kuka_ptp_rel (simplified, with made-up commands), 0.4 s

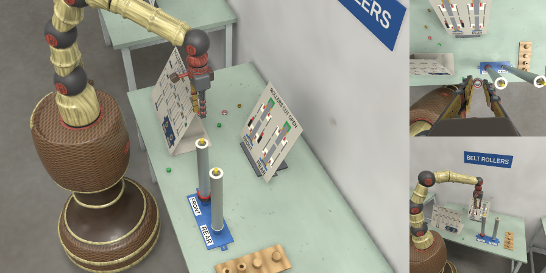R joints 15 6 17 85 0 71 -44, 573 -147 439, 1 0 -100, 48 -88 1, 26. Torso joints 167. Base. Camera 805 -1279 1539, -13 67 -73, 99 16 -3

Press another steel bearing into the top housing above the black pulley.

PTP_REL {A1 4.96, A2 6.45, A3 -1.72, A4 -7.16, A5 0.08, A6 2.41, A7 -4.99}
GRIP(14.7)
